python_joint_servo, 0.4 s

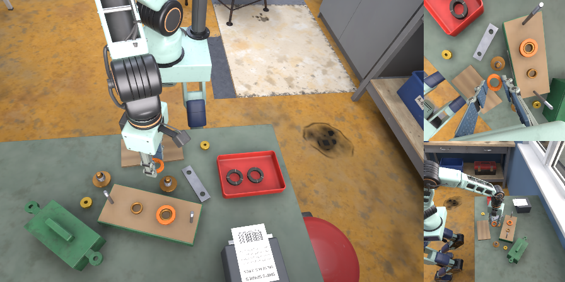R joints 45 24 50 107 -21 59 -56, 478 -34 76, 0 1 -100, 94 -34 0, 39. Torso joints 238. Base. Camera 798 15 660, -53 15 -84, 13 99 9
arm.servo_j([0.778, 0.428, 0.867, 1.865, -0.372, 1.021, -0.986])
arm.gripper.move(0.039)
torso.move(0.238)
base.move(0.000, 0.000, 0.000)

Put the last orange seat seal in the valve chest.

arm.servo_j([0.682, 0.631, 0.805, 1.531, -0.475, 1.178, -1.021])
